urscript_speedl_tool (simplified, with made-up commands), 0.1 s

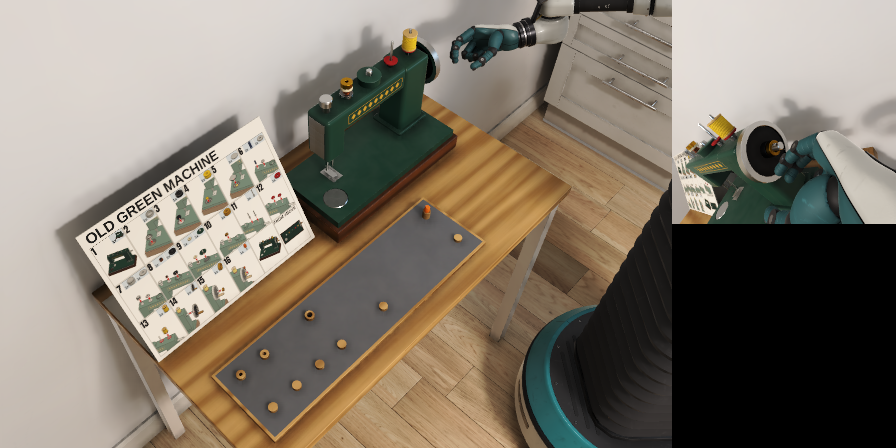R 299 1020 1247, -61 24 -76, -78 2 63, 33, tips 15 23 125, 23 71 125, 6 71 125, -10 40 66, -21 39 59. Base. Camera 1222, 0 80 61, 100 0 0

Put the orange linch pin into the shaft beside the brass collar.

speedl(in_tool([-0.037, -0.108, 0.098, 0.26, -0.54, -0.36]), a=5)
rq_move(166)
set_thumb([0.000, 0.000, 0.000])
set_index([0.000, 0.000, 0.000])
set_middle([0.000, 0.000, 0.000])
set_ring([0.000, 0.000, 0.000])
set_little([0.000, 0.000, 0.000])
set_base([0.000, 0.000, 0.00])
